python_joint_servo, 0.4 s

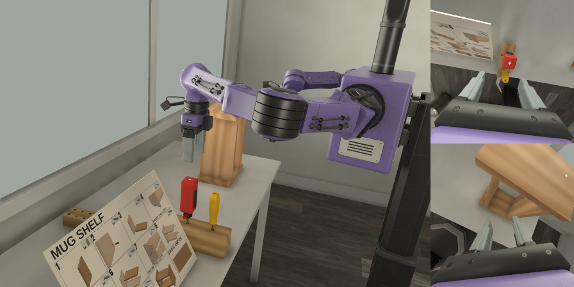R joints 78 71 99 133 33 84 -11, 488 -211 1064, 55 9 -83, 69 -62 38, 44. L joints 115 75 68 111 62 109 11, 459 349 1083, 0 0 -100, 19 -98 0, 72. Torso joints 843. Base. Camera -45 1151 1458, 45 -83 -34, -86 -50 7
right.servo_j([1.355, 1.243, 1.723, 2.325, 0.583, 1.460, -0.188])
right.gripper.move(0.044)
left.servo_j([1.999, 1.301, 1.188, 1.938, 1.079, 1.896, 0.195])
left.gripper.move(0.072)
torso.move(0.843)
base.move(0.000, 0.000, 0.000)

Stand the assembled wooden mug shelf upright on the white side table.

right.servo_j([1.224, 1.238, 1.612, 2.402, 0.073, 1.485, 0.312])
